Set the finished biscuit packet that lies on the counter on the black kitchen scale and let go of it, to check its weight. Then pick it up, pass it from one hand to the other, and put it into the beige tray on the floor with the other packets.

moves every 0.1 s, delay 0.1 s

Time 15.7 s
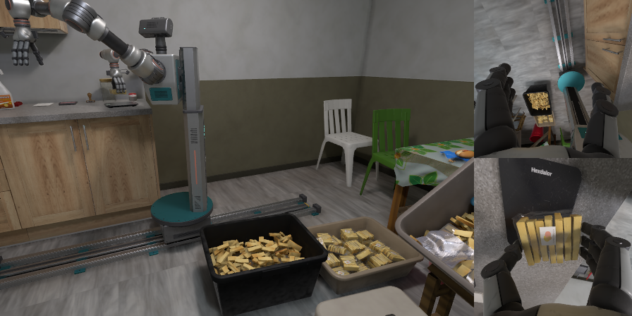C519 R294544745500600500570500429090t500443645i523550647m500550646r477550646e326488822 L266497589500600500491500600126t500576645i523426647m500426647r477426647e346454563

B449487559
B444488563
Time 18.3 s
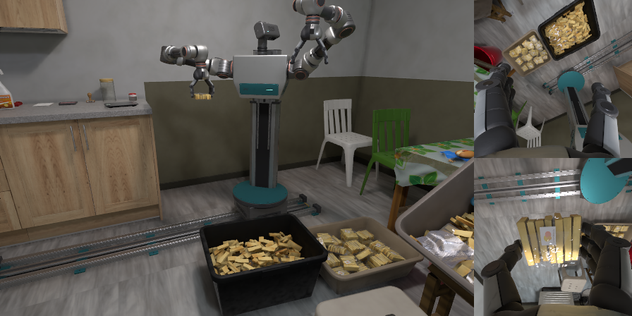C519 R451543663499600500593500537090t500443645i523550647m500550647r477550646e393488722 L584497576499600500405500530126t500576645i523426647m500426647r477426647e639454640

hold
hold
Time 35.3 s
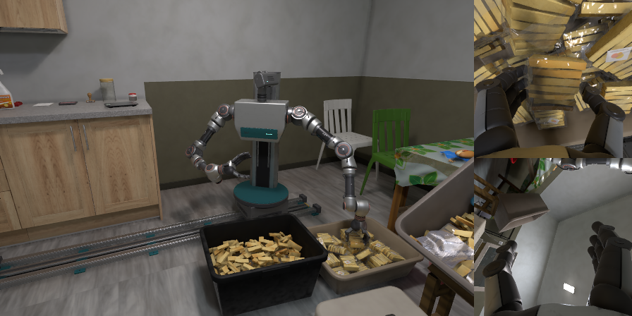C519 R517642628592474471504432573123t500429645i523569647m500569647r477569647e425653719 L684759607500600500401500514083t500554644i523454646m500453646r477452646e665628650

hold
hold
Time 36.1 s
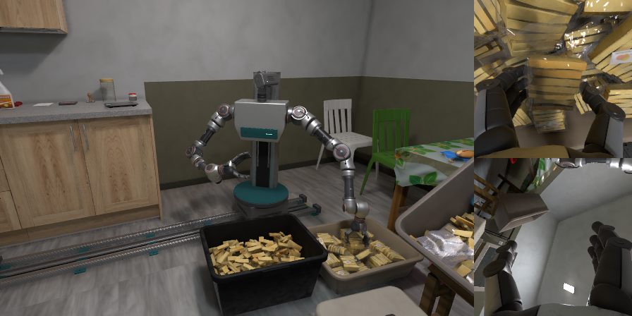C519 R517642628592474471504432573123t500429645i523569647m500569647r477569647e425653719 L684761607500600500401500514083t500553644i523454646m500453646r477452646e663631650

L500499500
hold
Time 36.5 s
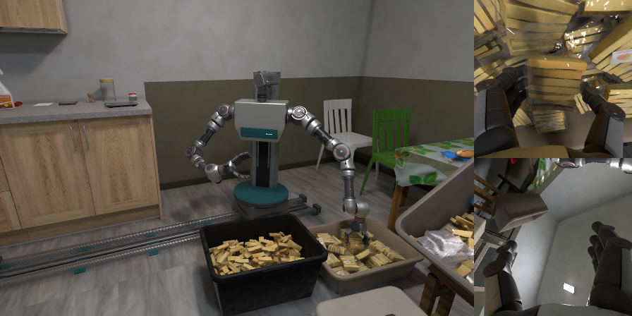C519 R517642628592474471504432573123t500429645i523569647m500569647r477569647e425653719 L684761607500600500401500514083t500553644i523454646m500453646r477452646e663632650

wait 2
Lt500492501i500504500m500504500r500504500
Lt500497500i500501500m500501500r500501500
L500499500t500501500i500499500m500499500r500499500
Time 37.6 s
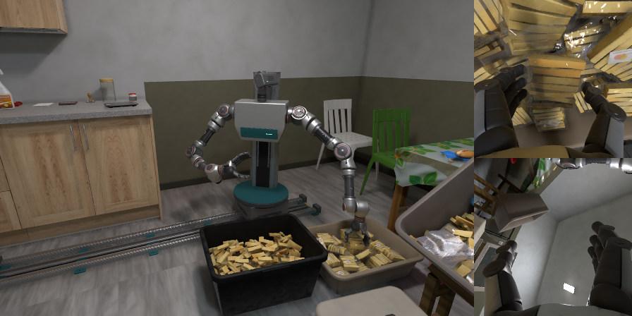C519 R517642628592474471504432573123t500429645i523569647m500569647r477569647e425653719 L684759607500600500401500514094t500558644i523448646m500447646r477447647e664630650

L500465500i500489500m500490500r500490500
L498456503t500505500m500494500
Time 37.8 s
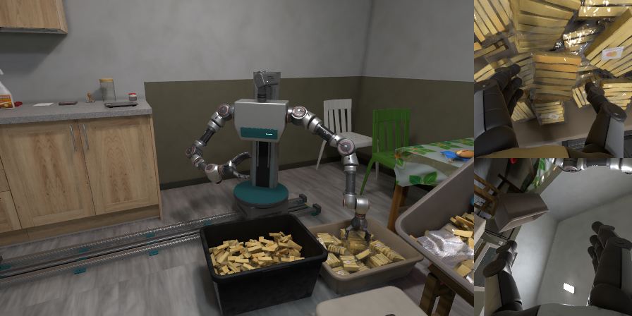C519 R517642628592474471504432573123t500429645i523569647m500569647r477569647e425653719 L684752607501600500401501514109t500565644i523439647m500439647r477438647e668623650

L496451507
L493452509t500501500
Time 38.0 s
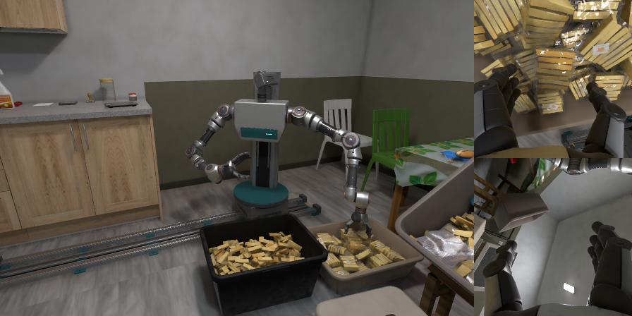C519 R517642628592474472504432573123t500429645i523569647m500569647r477569647e425653719 L684742607501600500401501514114t500567644i523435647m500435647r477435647e675613651

L491457511500500501500
L491464512
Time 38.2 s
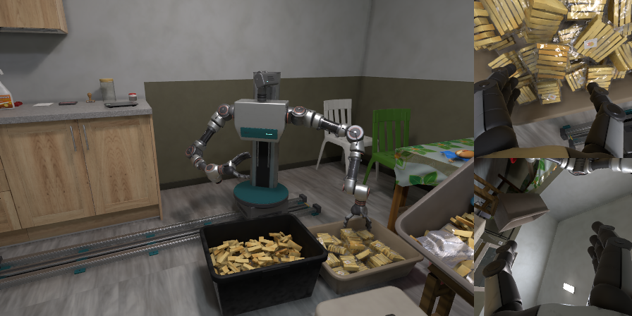C519 R517642628592474472504432573123t500429645i523569647m500569647r477569647e425653719 L682732609501600500401501514115t500568644i523435647m500435647r477435647e682604657

L492470511
L493477509
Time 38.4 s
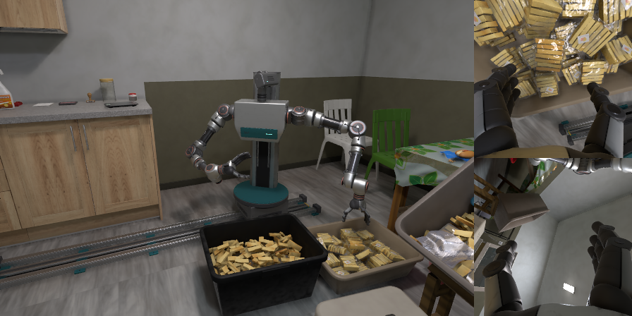C519 R517642628592474472504432573123t500429645i523569647m500569647r477569647e425653719 L680724612501600499401501514115t500568644i523435647m500434647r477435647e687599662

L494484508
L496491505
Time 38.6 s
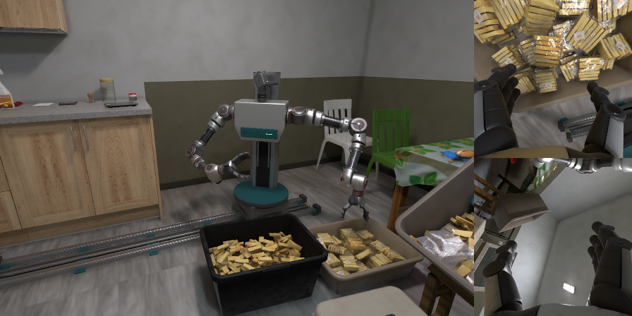C519 R517642628592474472504432573123t500429645i523569647m500569647r477569647e425653719 L679720614500600499401501514116t500568644i523435647m500434647r477435647e690595667

L499497501
hold
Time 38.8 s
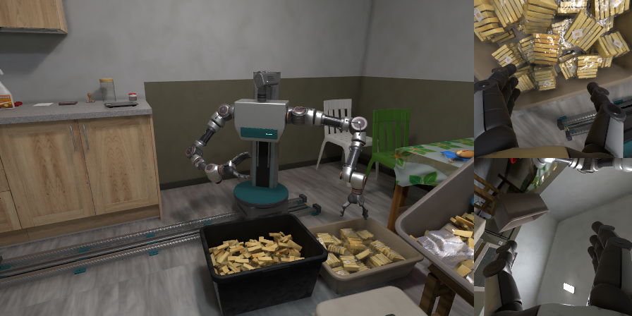C519 R517642628592474472504432573123t500429645i523569647m500569647r477569647e425653719 L678718615500600500401500514116t500568644i523435647m500434647r477435647e691594669

hold
hold
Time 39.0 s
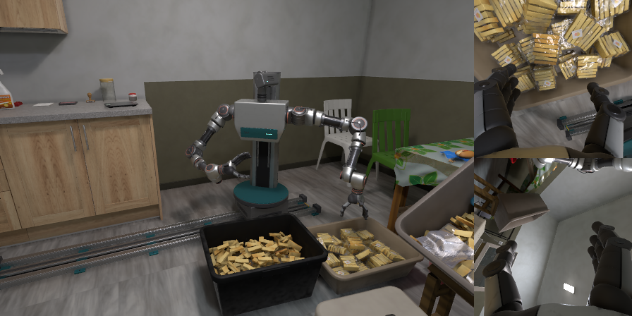C519 R517642628592474471504432573123t500429645i523569647m500569647r477569647e425653719 L678718615500600500401500514116t500568644i523435647m500434647r477435647e691594669

hold
hold
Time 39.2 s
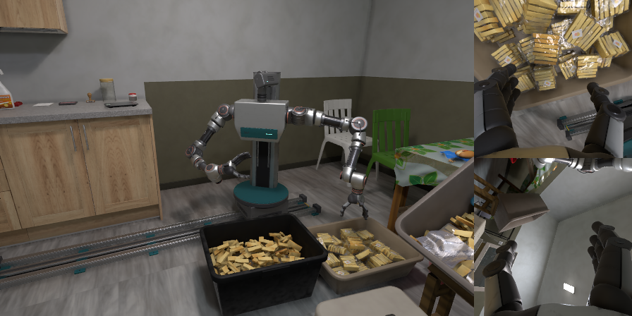C519 R517642628592474471504432573123t500429645i523569647m500569647r477569647e425653719 L678718615500600500401500514116t500568644i523435647m500434647r477435647e691594669

hold
hold
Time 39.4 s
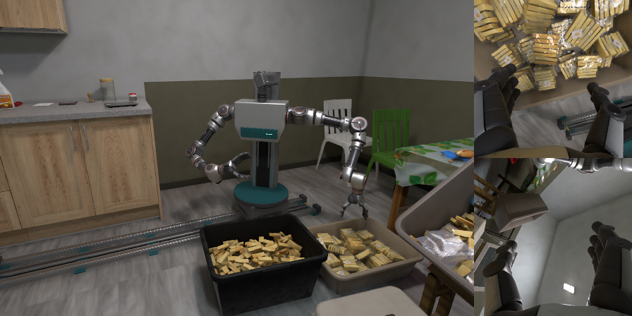C519 R517642628592474471504432573123t500429645i523569647m500569647r477569647e425653719 L678718615500600500401500514116t500568644i523435647m500434647r477435647e691594669

hold
hold
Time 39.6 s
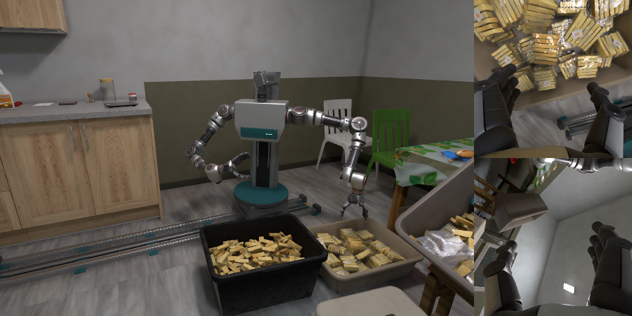C519 R517642628592474471504432573123t500429645i523569647m500569647r477569647e425653719 L678718615500600500401500514116t500568644i523435647m500434647r477435647e691594669

done
